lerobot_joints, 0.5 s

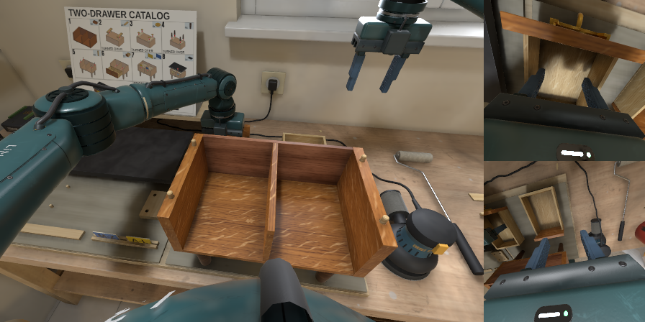R joints 103 22 -87 51 94 -104 30, 599 -194 314, 0 0 -100, 1 -100 0, 60. L joints 82 15 -94 51 88 -81 37, 601 131 85, 0 0 -100, 0 -100 0, 72. Torso joints 489. Base. Head 8 45. Camera 110 11 539, 70 10 -71, 14 -99 0
{"right_j1.pos": 102.7, "right_j2.pos": 21.5, "right_j3.pos": -86.8, "right_j4.pos": 51.1, "right_j5.pos": 94.5, "right_j6.pos": -103.6, "right_j7.pos": 29.8, "right_grip.pos": 54, "left_j1.pos": 82.3, "left_j2.pos": 15.2, "left_j3.pos": -94.0, "left_j4.pos": 51.2, "left_j5.pos": 87.9, "left_j6.pos": -80.6, "left_j7.pos": 36.7, "left_grip.pos": 66, "t1.pos": 489.2, "forward.pos": 0.0, "left.pos": 0.0, "turn_left.pos": 0.0, "pan.pos": 7.9, "tilt.pos": 45.1}

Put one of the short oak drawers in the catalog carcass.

{"right_j1.pos": 102.7, "right_j2.pos": 21.5, "right_j3.pos": -86.8, "right_j4.pos": 51.0, "right_j5.pos": 94.5, "right_j6.pos": -103.6, "right_j7.pos": 29.8, "right_grip.pos": 54, "left_j1.pos": 80.4, "left_j2.pos": 14.4, "left_j3.pos": -94.1, "left_j4.pos": 49.6, "left_j5.pos": 87.0, "left_j6.pos": -79.0, "left_j7.pos": 36.0, "left_grip.pos": 100, "t1.pos": 489.2, "forward.pos": 0.0, "left.pos": 0.0, "turn_left.pos": 0.0, "pan.pos": 8.1, "tilt.pos": 45.1}
